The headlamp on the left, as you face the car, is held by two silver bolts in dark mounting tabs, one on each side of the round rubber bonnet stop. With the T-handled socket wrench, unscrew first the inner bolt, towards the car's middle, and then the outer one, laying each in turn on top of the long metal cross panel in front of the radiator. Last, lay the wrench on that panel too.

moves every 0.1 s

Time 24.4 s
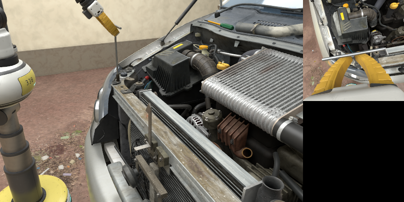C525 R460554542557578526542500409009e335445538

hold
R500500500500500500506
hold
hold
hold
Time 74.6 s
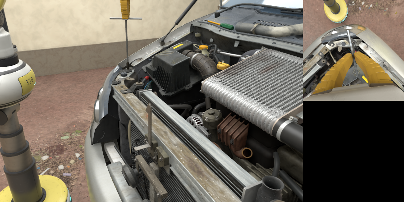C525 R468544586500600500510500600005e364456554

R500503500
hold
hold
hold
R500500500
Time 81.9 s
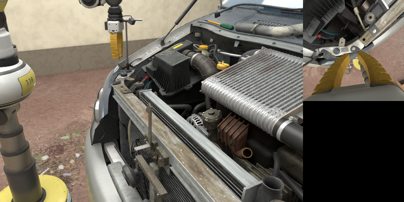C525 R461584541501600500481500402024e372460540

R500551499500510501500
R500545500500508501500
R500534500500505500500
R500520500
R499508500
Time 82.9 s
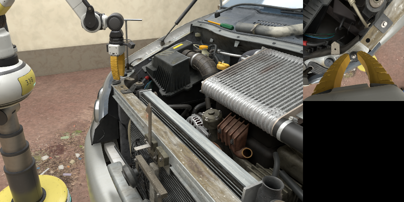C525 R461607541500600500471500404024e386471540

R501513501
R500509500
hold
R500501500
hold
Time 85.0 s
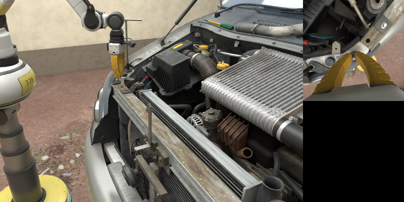C525 R461605541500600500472500404007e385470540

hold
hold
R501498500502497499500
R501495498505494497500
R503492493508491495500
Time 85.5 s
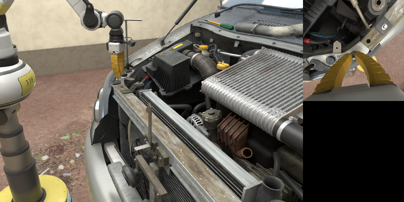C525 R461604541502600503476503403007e384469539

R505490487510489493500
R508490479511488491500
R510491473511489489500
R513492465510491487500
R514493460508492485500
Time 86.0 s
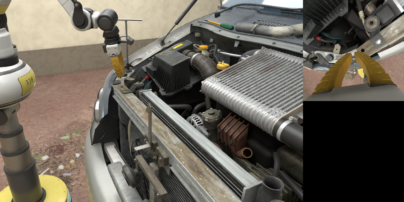C525 R465599529516596523497523403007e380467529

R516495456506493484500
R516496454505493483500
R517498454503494483500
R517500454502495482500
R516502456500495481500
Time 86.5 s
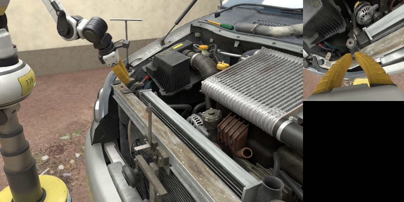C525 R474597506540585534517529406007e380471514

R514503459499495482500
R513504462497495482500
R512506466496495482500
R510508472495495482500
R508509477495495483500
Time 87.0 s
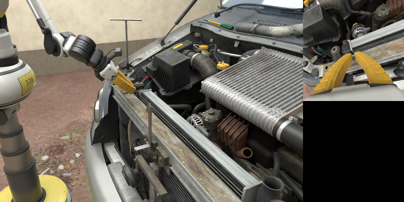C525 R481600487562570535534516407007e382479501

R506511484494495483500
R505512489494495484500
R503511494496497489500
R501510498498499495500
R500509501
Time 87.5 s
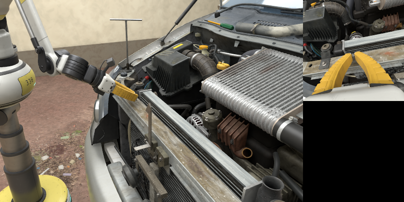C525 R483605482574557535542500409007e386489494

R500509501500500500520
R500506500
hold
hold
hold
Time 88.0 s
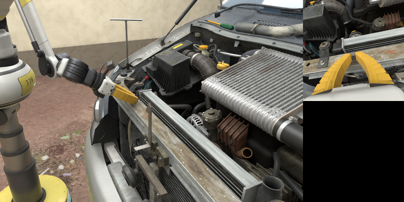C525 R483607482574557535542500409023e386491493

hold
hold
hold
hold
hold
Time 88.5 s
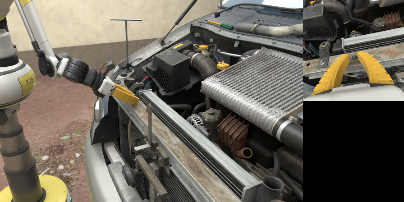C525 R483607482574557535542500409026e386491493

hold
hold
R500495500
R500488500500500501540
R500481501502502504540
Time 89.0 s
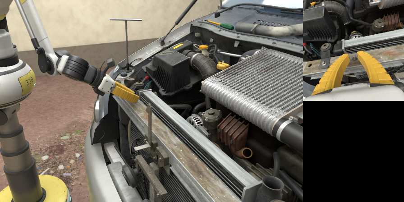C525 R483604482574558535542501409026e386489494

R500477502505504507540
R499476503508506511540
R499476504509508513540
R499475507509509514500
R498474510509509515500
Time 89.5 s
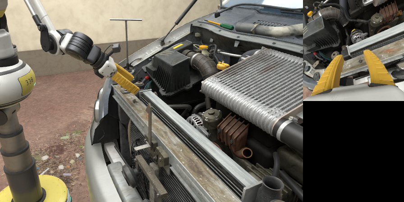C525 R482592484564568535528522406067e380477501

R498473512508509515500
R498472514508510515500
R497472516507510514500
R497472519506510515500
R497472521505510515500
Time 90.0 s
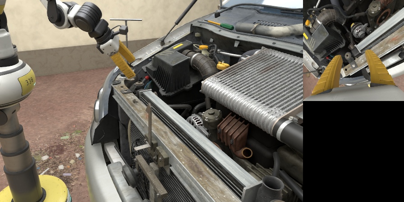C525 R481577492550580534502538407076e373466511

R497471525505511515500
R496470528504511515500
R495470530503511515500
R495470533502511515500
R495471536501512515500
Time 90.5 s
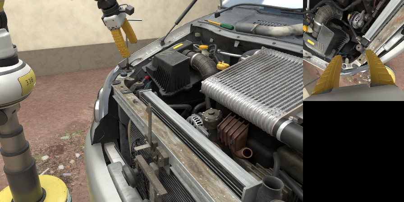C525 R478561508532590530473539412076e366458522

R495472540500512515500
R494472543499512514500
R493474546498512514500
R493476548497511513500
R493479549495511511500
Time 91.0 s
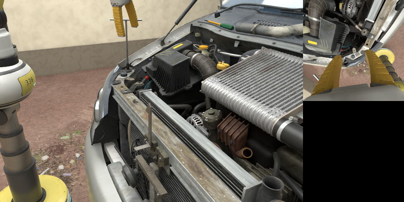C525 R475547531514597521446525420076e361454533

R493481551494511511500
R493484552494510509500
R493487552493510508500
R493490553493509506500
R493493554493507505500
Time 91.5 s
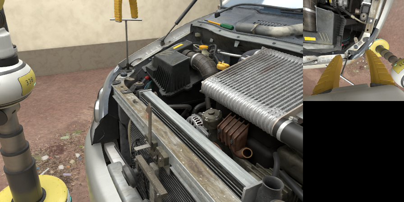C525 R471540558503600506430506429076e361454543

R493496554494504504500
R493498555495500502500
R493501554498495501500
R493503552500496500500
R496503533501517500500
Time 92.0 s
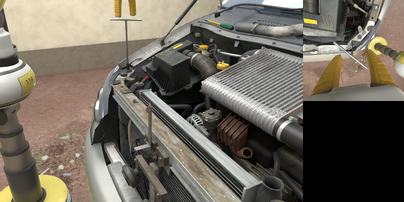C525 R468540586500600499430500429076e363456553

R499502512501542500500
R500500499501555500500
R500500498501558500500
R500500500500558500500
R500500500500559500500
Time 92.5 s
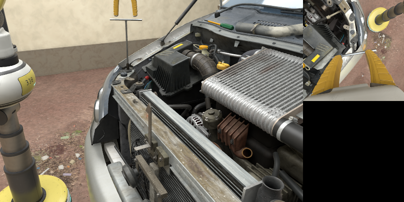C525 R468540587500600500402500519076e364456554

R500500500500558500500
R500501500500555500500
R500509500500536500500
R500517500
R500520500500502500500
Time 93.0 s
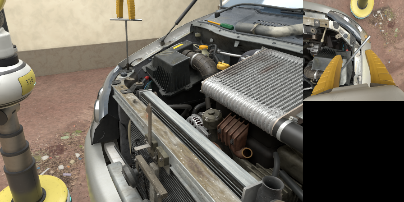C525 R468545587500600500432500573076e364456554

R500519500
R500512500
hold
hold
hold
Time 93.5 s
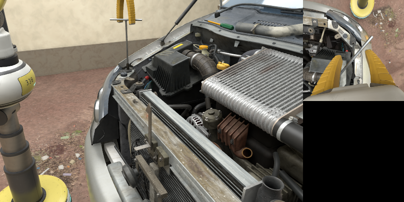C525 R467549587499600500432500573076e366457554

R500500500500484500500
R500500500500470500500
R500500500500466500500
R500500500500469500500
R500500500500471500500
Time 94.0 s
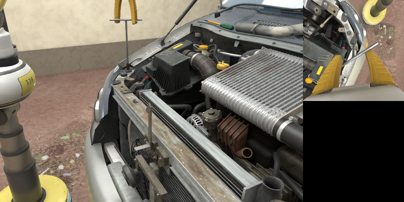C525 R468549587500600500405500532076e366457554

R500500500500471500500
R500500501500469500500
R500500501500466500500
R500500500500464500497
R500500500500461500500
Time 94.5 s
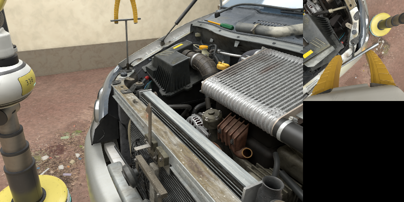C525 R468549587500600500401500484076e366457554

R500500500500454500500
R500500500500447500500
R500499500500444500500
R500499500500443500500
R500499500500442500500
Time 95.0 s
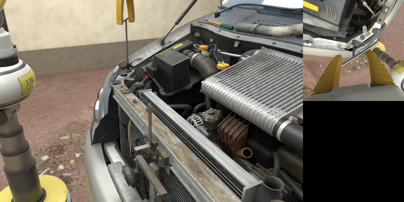C525 R468549587500600500456500410075e365457554

R500500500500442501500
R500500500500442501500
R500500500500442500500
R500499500500444500500
R500499500500443500500
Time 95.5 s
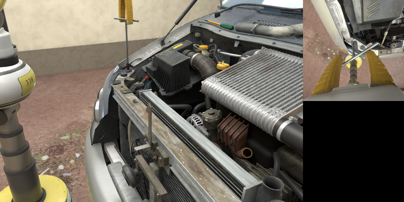C525 R467548587500600500555500416075e365457554

R500500500500444500500
R500500500500443500500
R500499500500443500500
R500499500500443500500
R500500500500443500500
